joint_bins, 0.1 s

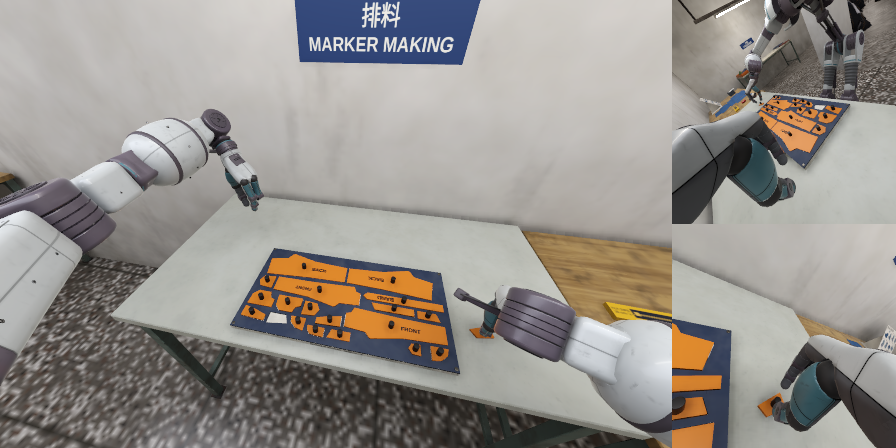R joints 75 66 -70 134 24 -95 100, 579 -299 51, 6 -4 -100, 82 -56 8, 13, tips 21 35 153, 23 81 155, 8 54 93. L joints 103 46 -67 53 115 -107 -103, 785 424 175, -4 -6 -100, 43 90 -7, 13, tips 21 -35 154, 23 -81 155, 9 -54 92. Torso joints 438. Base. Camera 220 17 603, 76 15 -63, 20 -98 0

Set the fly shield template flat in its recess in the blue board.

126 128 127 127 126 130 129 12 128 129 128 128 127 128 128 128 128 128 128 128 128 128 128 128 27 128 128 128 128 128 128 128 128 128 128 128 128 128
